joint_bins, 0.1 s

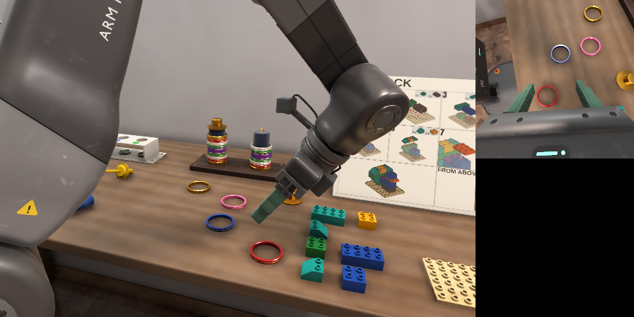R joints 35 35 91 34 73 50, 419 -172 85, 10 57 -81, 98 -19 -1, 76. Torso joints 371. Base. Camera -57 -248 344, 90 25 -35, 28 -96 2

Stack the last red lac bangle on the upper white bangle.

130 129 132 128 125 124 175 128 128 128 128
